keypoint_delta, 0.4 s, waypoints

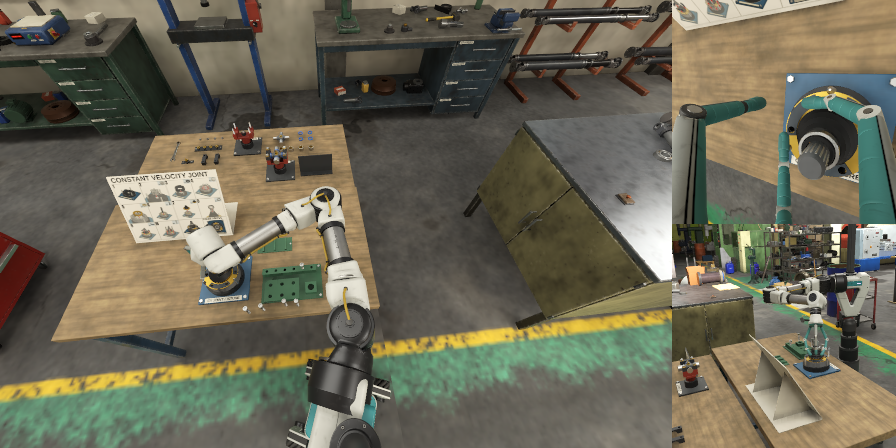R -494 875 408, -44 88 19, 80 48 -35, 52, tips 0 -32 200, 28 16 199, -28 16 199. Base. Head -76 56. Camera 988, 0 83 55, 100 0 0

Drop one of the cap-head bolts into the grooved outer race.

R492406483531525485516500492t500508500i494496500m506497500 B500500500
